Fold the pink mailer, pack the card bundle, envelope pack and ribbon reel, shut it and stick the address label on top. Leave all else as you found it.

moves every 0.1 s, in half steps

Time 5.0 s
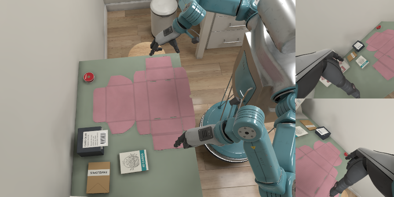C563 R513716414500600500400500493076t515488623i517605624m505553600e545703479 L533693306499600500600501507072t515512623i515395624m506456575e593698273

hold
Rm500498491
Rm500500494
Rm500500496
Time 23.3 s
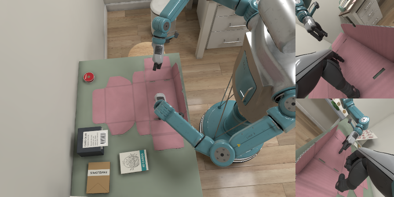C563 R505768429484599495489494401004t516520606i520533577m506544574e558705506 L506785380485599501507502400069t516512622i516400625m506456575e566741310

R431526526516534502500
R430526525516534502500 Li502511502
R426536520516532502500
R420548517517528501500e465506439
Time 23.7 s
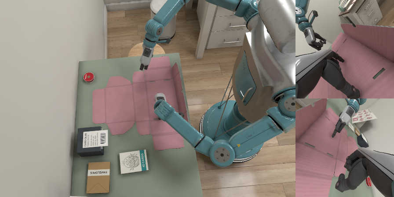C563 R487775435484598512463506407004t516520606i520533577m506544574e553704499 L506785380485599501507502400069t516512622i515400625m506456575e566741310

R419566507516518499500
R428572499514508498500
R458552496
hold
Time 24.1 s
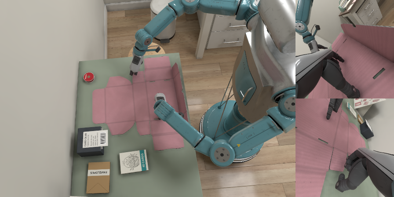C563 R476786435487597521457514411004t516520606i520533577m506544574e546712484 L506785380485599501507502400069t516512622i515400625m506456575e566741310

R497504500
hold
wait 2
R499504499
R499506499
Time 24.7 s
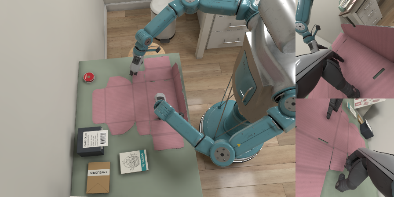C563 R476786435486597521458513410004t516520606i520533577m506544574e546712484 L506785380485599501507502400069t516512622i515400625m506456575e566741310

Li503510503
hold
hold
Li503510502
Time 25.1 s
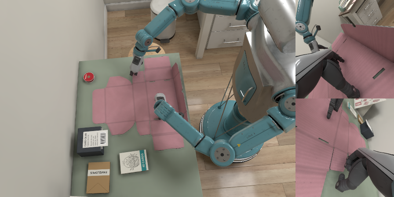C563 R476786435486597521458513410004t516520606i520533577m506544574e546712484 L506785380485599501507502400069t516512622i515400625m506456575e566741310

hold
Li503509502
hold
hold
Li503510502
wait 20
R494508500501498499500
R492514500
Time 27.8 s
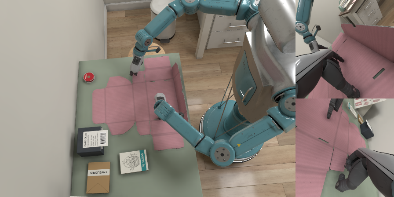C563 R476787435487597521458514410004t516520606i520533577m506544574e546713483 L506785380485599501507502400069t516512622i515400625m506456575e566741310

R493520496499498499500
R497522491
R499516487
R498508483
